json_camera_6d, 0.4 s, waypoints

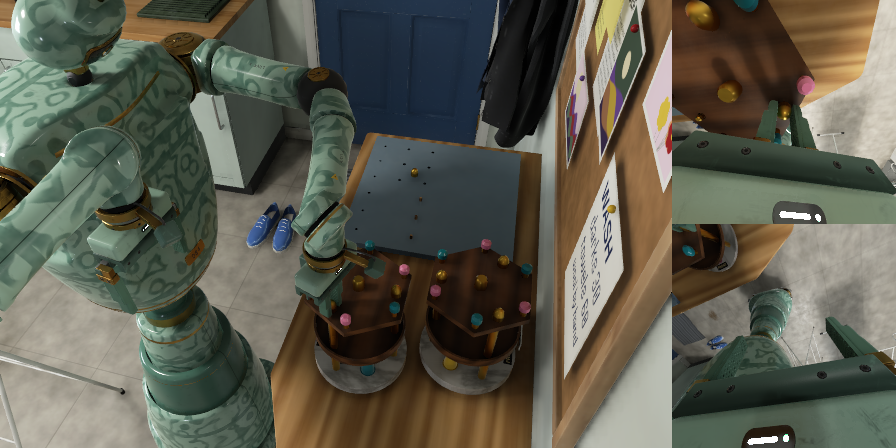R -261 72 788, 5 70 71, -41 67 -63, 110. L -9 140 956, 5 70 71, -58 60 -55, 19. Base. Camera 1016, -5 -70 -71
{"right": {"position": [-0.261, 0.072, 0.788], "rotation": [0.913, 0.258, -0.317, -0.406, 0.665, -0.627], "gripper": 0.110}, "left": {"position": [-0.009, 0.140, 0.956], "rotation": [0.811, 0.383, -0.443, -0.583, 0.598, -0.549], "gripper": 0.019}, "base": [0.000, 0.000, 0.000]}

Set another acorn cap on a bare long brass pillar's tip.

{"right": {"position": [-0.261, 0.072, 0.788], "rotation": [0.913, 0.257, -0.317, -0.405, 0.665, -0.627], "gripper": 0.110}, "left": {"position": [-0.010, 0.141, 0.957], "rotation": [0.811, 0.385, -0.440, -0.583, 0.597, -0.551], "gripper": 0.000}, "base": [0.000, 0.000, 0.000]}
